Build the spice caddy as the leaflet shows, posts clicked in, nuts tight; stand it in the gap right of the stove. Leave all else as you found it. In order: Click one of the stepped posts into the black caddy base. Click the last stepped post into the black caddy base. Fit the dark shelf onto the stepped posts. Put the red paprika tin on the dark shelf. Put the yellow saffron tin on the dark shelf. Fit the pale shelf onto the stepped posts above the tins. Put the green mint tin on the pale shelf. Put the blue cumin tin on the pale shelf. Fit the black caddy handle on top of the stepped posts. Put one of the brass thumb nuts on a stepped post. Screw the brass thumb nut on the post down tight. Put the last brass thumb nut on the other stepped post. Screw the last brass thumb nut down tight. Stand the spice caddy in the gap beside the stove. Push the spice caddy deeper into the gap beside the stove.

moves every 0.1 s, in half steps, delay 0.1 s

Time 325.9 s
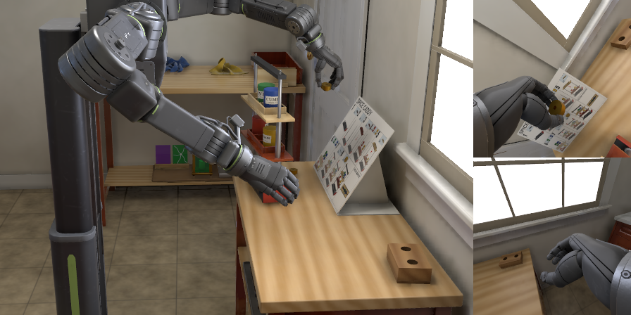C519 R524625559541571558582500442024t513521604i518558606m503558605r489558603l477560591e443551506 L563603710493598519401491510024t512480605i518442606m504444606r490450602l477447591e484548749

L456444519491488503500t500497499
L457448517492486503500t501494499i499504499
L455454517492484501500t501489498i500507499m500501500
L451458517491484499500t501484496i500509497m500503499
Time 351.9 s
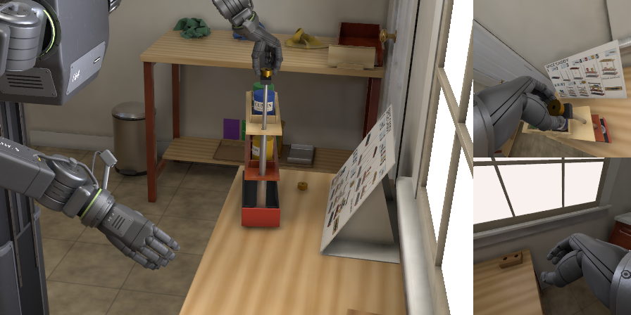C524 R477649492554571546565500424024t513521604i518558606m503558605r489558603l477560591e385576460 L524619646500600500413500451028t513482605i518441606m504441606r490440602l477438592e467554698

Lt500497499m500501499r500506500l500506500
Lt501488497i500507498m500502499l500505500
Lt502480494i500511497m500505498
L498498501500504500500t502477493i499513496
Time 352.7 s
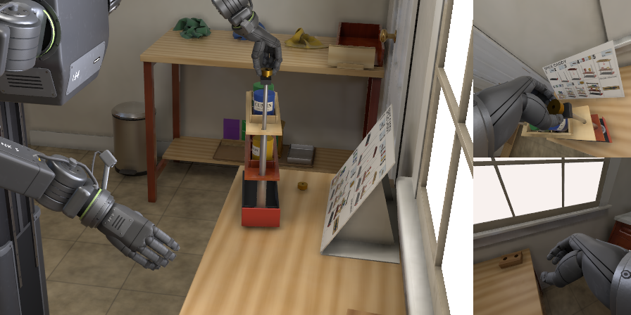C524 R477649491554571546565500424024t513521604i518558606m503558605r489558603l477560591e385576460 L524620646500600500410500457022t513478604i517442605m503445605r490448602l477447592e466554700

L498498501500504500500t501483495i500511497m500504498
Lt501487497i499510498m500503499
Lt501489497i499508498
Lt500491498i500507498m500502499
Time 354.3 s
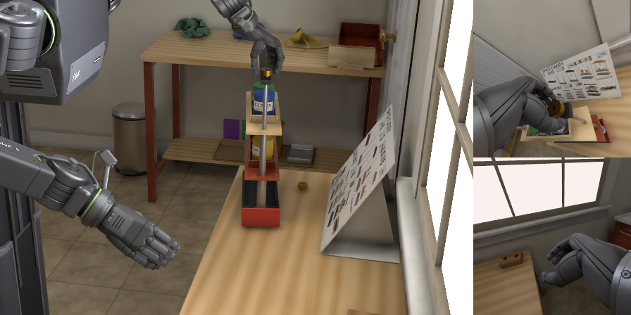C524 R477649492554571546565500424024t513521604i518558606m503558605r489558603l477560591e385576460 L524619646501600500408500461037t512486605i518436606m503436605r490436602l477434592e465554700

L498500501500490500500
L497500499500480500500
L497498499500480500500
L497498499500486500500
hold
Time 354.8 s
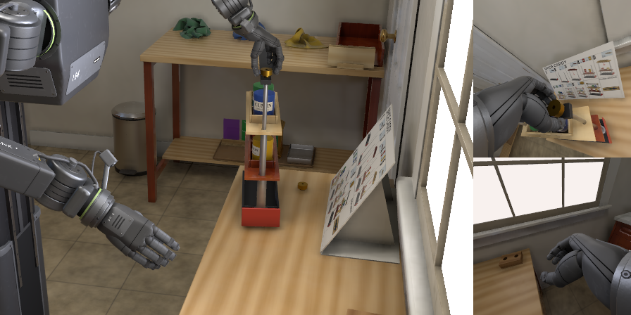C524 R477649492554571546565500424024t513521604i518558606m503558605r489558603l477560591e385576460 L524619646500600500411500454037t512486605i518436606m503436605r490436602l477434592e466553699

hold
hold
Lt500497500i500503500m500501500r500502500l500501500
L498500501t500494500i500506500m500505500r500506500l500504500
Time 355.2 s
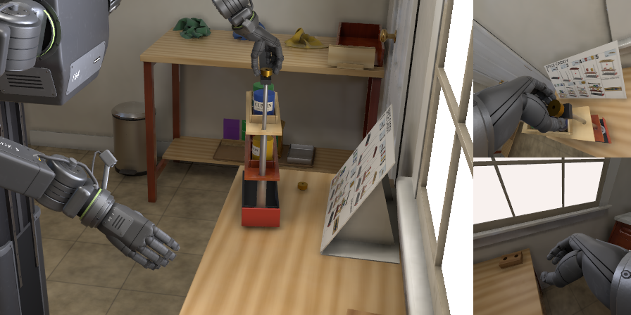C524 R477649492554571546565500424024t513521604i518558606m503558605r489558603l477560591e385576460 L524619646500600500413500452037t512486605i518436606m503436605r490436602l477434592e467553698

Lt500494500i500506500
Lt500495500i500506500m500504500r500506500l500504500
Lt500496500m500504500l500504500
Lt501493499i500505499m500501500r500505500l500507500
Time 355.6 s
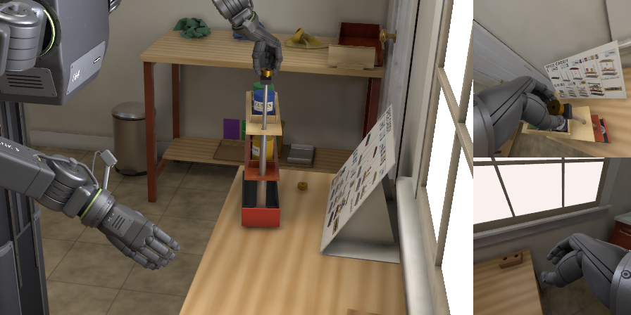C524 R477649491554571546565500424024t513521604i518558606m503558605r489558603l477560591e385576460 L524619646500600500412500452026t512481605i518442606m503441605r490442603l477438592e467553698

Lt502484496i499509497m500502499
Lt502477492i499514496m500504499
Lm500504499
L498498501500510500500t503477492i499516495m501505498r500502500l500503500
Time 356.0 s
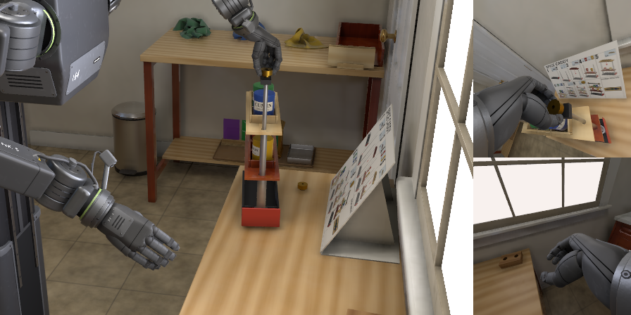C524 R477649491554571546565500424024t513521604i518558606m503558605r489558603l477560591e385576460 L524619646500600500412500452022t512478604i518442606m503443605r490446602l477444592e467553698

L499498503500520500500
L499498503500520500500t503479493
Lt502480494i500515496m500504499
L498498501500506500500t501481494i500514496m500503499
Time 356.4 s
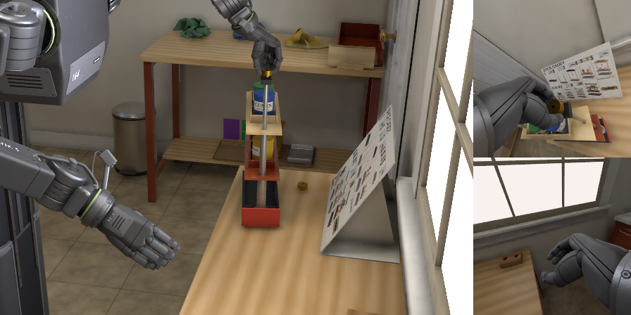C524 R477649492554571546565500424024t513521604i518558606m503558605r489558603l477560591e385576460 L524619646500600500409500459022t513478604i517442606m504444604r490448602l477447592e465554700

Lt500482494
Lt500484495i500512497m500502499
Lt500485496i500511498m500502500
Lt501491498i500507499m500501500
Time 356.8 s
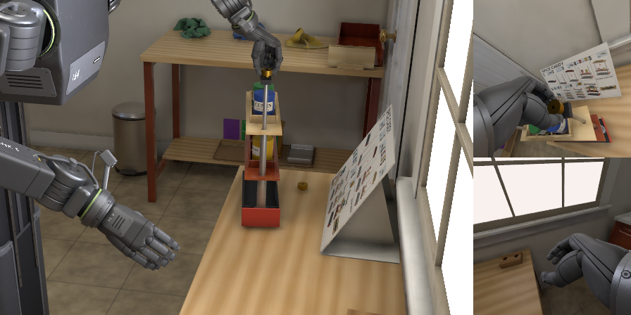C524 R477649491554571546565500424024t513521604i518558606m503558605r489558603l477560591e385576460 L524619646500600500408500461023t512478604i518442606m503444604r490448602l477447592e465555700

Lt500498500i500501500
Lt501500500i499499500m500499500r500499500l500499500
Lt500501500i499498500m500498500r500498500l500498500
Lt500501500i500498500m500497500r500497500l500497500
Lt500502500i500497500m500497500r500497500l500497500
Lt500506499i500495499m500494500r500491500l500491500
Li500496499m500496500r500490500l500489500
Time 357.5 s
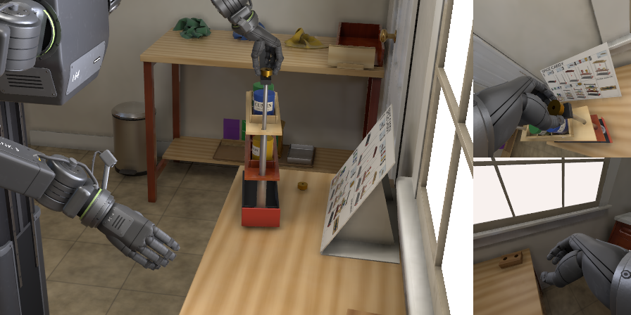C524 R477649492554571546565500424024t513521604i518558606m503558605r489558603l477560591e385576460 L524619646500600500408500461030t512482605i517439606m503440605r490445602l477444592e465555700

Lt500503500m500497500
hold
L498500501500496500500
L498500501500486500500
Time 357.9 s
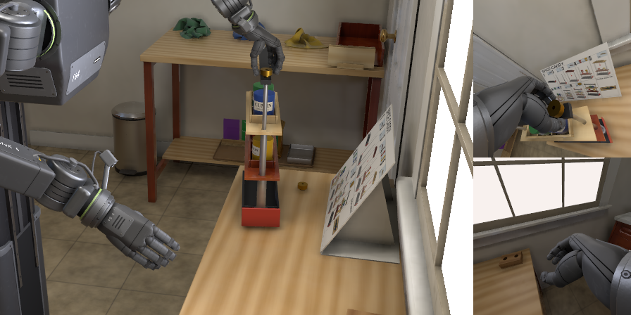C524 R477649492554571546565500424024t513521604i518558606m503558605r489558603l477560591e385576460 L524619646500600500408500461037t512486604i517435605m503436605r490436603l477434592e465555700

L498500501500478500500
hold
hold
hold
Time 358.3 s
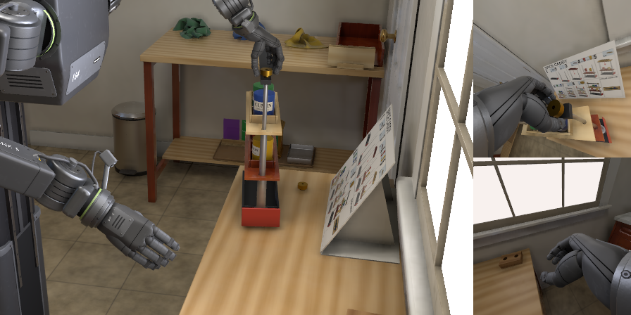C524 R477649492554571546565500424024t513521604i518558606m503558605r489558603l477560591e385576460 L524620646500600500412500453037t512486605i517435605m503436605r490436603l477434592e467554698

hold
Lt500497500i500501500m500501500r500502500l499501500
Lt500494500i500505500m500504500r500506500l499504500
Lt500494500l500504500
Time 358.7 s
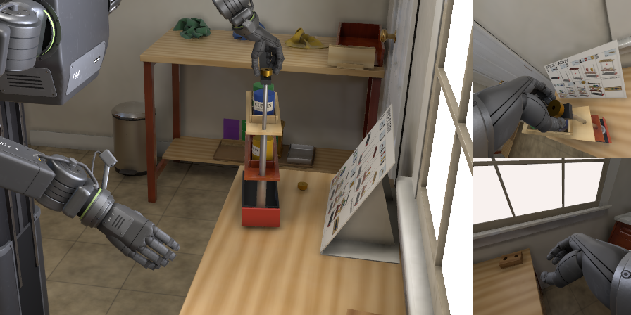C524 R477649492554571546565500424024t513521604i518558606m503558605r489558603l477560591e385576460 L524619646500600500412500452035t512485605i517436605m503437605r490437603l477434592e467553698

L497498499t500495500i500505500m500504500r500506500l500505500
Lt501500500i500505500m500504500l500505500
Lt500499499i501500500m500499500r500504500l500505500
Lt501490498i500503499m500501500l500504500
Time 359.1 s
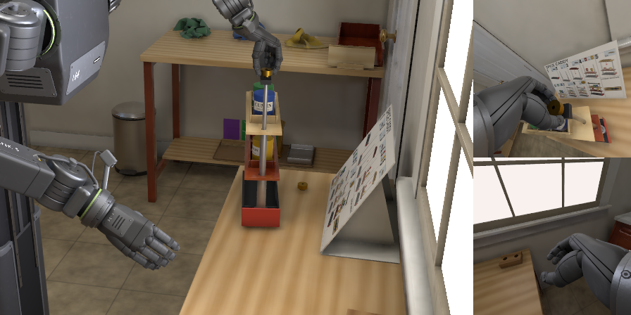C524 R477649491554571546565500424024t513521604i518558606m503558605r489558603l477560591e385576460 L524619646500600500412500452027t512481605i517441605m503442605r490443603l477440592e467553698

Lt502481495i500508498m500502499
Lt503476492i499512497m500505498
L499498503500508500500
L501498502500520500500i499514496m500506498r500501500l500502500
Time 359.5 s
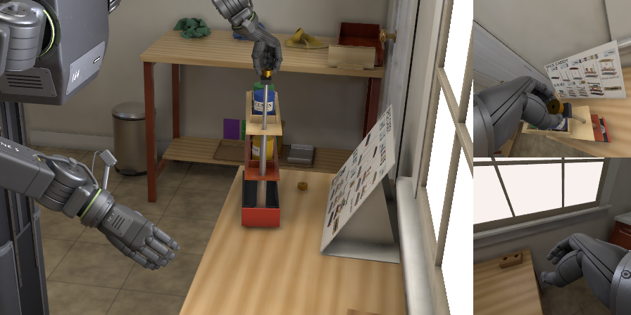C524 R477649491554571546565500424024t513521604i518558606m503558605r489558603l477560591e385576460 L524619646500600500412500452022t512477604i518441605m503442604r490446603l477443592e467553698

L499498503499520498500
Lt502479493i500515496m501505499
hold
L498498501500502500500
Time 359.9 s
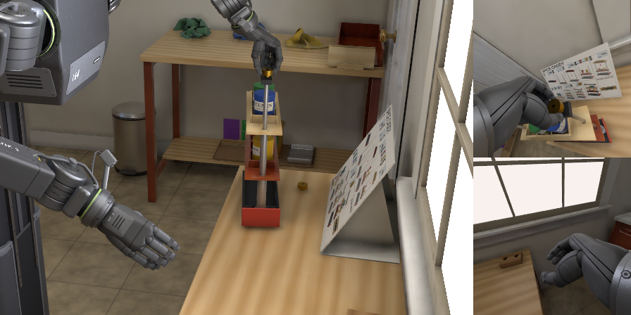C524 R477649492554571546565500424024t513521604i518558606m503558605r489558603l477560591e385576460 L524619646501600500408501460022t514477604i518441605m503443604r490446602l477445592e465555700

L500498500
hold
Lt500487496i499509498m500503499
Lt500498500i500501500m500501500
Lt500501500i500499500m500499500r500499500l500499500
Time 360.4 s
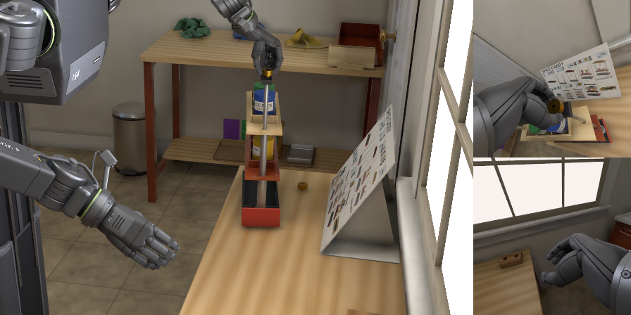C524 R477649492554571546565500424024t513521604i518558606m503558605r489558603l477560591e385576460 L524619646500600500408500461022t513477604i518441605m504443605r490446602l477445592e465555700

Lt500501500i500498500m500498500r500498500l500498500
Lt501500500i500497500m500497500r500497500l500497500
Lt501501500i500497500m500497500r500497500l500497500
Lt501505500i500496500m500495500r500492500l500491500
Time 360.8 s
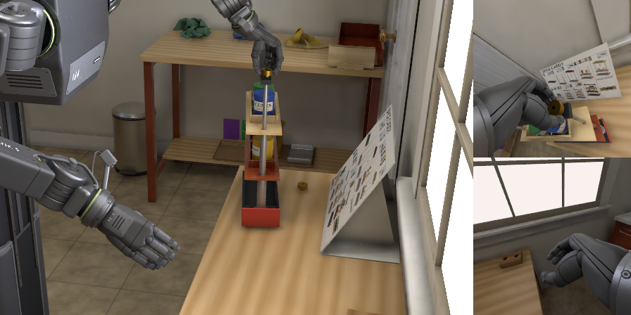C524 R477649491554571546565500424024t513521604i518558606m503558605r489558603l477560591e385576460 L524619646501600500408500461028t513481605i518439605m503441605r490445603l477443592e465555700

Lt500506499i500498500r500491500l500491500
Lr500494500
Lt499501500
L498500501500496500500
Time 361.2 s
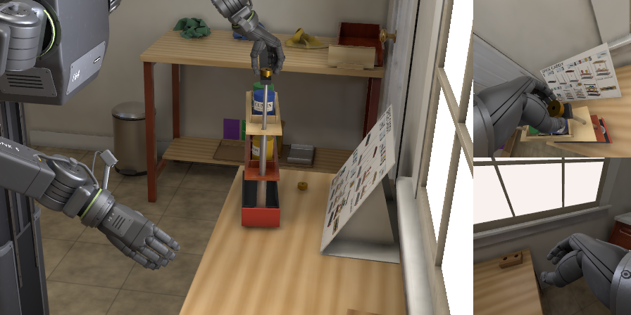C524 R477649492554571546565500424024t513521604i518558606m503558605r489558603l477560591e385576460 L524619646500600500408500461037t513486604i518436605m503436605r490436603l477434592e465555700

L498500501500486500500e513484487
L498498501500478500500
L497498499
hold
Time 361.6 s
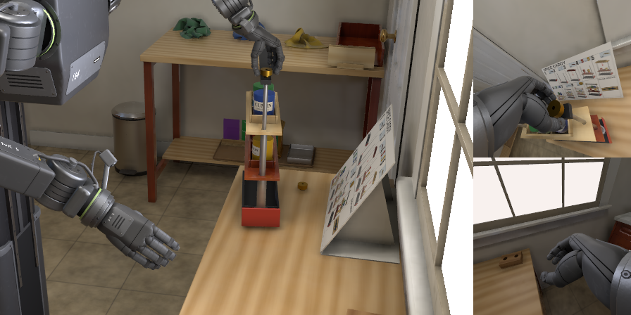C524 R477649492554571546565500424024t513521604i518558606m503558605r489558603l477560591e385576460 L524619646500600500410500455037t513486604i518436605m503436605r490436603l477434592e466554699

hold
hold
Lt500498500i500502500m500501500r500502500l500501500
Lt500495500i500505500m500504500r500506500l500504500
Lt500495500i500505500
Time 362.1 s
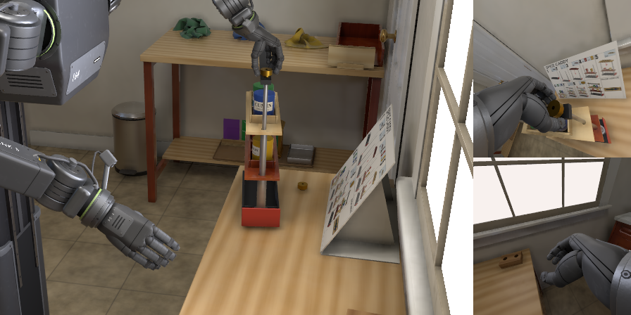C524 R477649492554571546565500424024t513521604i518558606m503558605r489558603l477560591e385576460 L524619646500600500412500452036t513485604i518437605m503436605r490436603l477434592e467553698

Lt500495500i500506500m500504500r500506500l500504500
Lt500496500m500504500l500504500
Lt500501500i500501500m500504501l500504500
Lt501494499i500504499m500501500r500504500l500506500
